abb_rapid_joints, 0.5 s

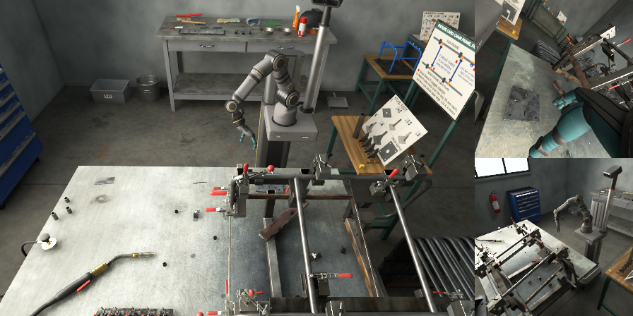R joints 60 21 3 111 37 66 -128, 322 -228 236, -1 0 -100, 64 77 0, 78, tips 13 -6 105, 18 84 106, 3 85 105. Torso joints 571. Base. Camera 1550 -329 1198, -76 3 -66, 1 100 3
MoveAbsJ [59.8,20.8,3.2,110.7,37.2,66.4,-127.9], vmax, fine, tool0;
g_MoveTo 78.1;
Set_thumb [12.6,-6.2,104.5];
Set_index [17.8,83.9,105.9];
Set_middle [3.4,85.0,105.4];
Set_torso [570.6];
Set_base [0.0,0.0,0.0];

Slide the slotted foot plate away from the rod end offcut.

MoveAbsJ [48.1,45.2,10.0,101.0,26.6,59.3,-142.8], vmax, fine, tool0;
g_MoveTo 77.7;
Set_thumb [12.8,-5.6,105.1];
Set_index [17.8,85.0,105.9];
Set_middle [3.4,84.9,105.4];
Set_base [0.1,0.1,0.0];
